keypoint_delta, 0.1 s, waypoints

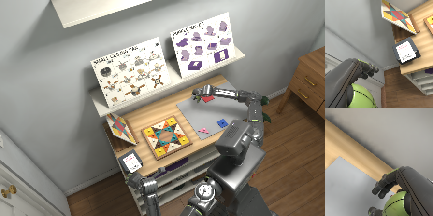R 174 1504 1243, 0 100 0, -43 0 90, 23, tips 15 28 124, 24 66 126, 6 66 125, -10 40 66, -21 39 59. L -179 1276 508, 1 100 0, 72 -1 -70, 96, tips 15 12 123, 21 -106 124, 4 -106 125, -13 -107 122, -28 -104 102. Base. Camera 2400, -4 79 62, 100 5 0

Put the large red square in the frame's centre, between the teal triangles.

R528501522494500500496500501t500500500i500500500m500501500r500500500l500500500 L501500500498500500498499500 B500500500
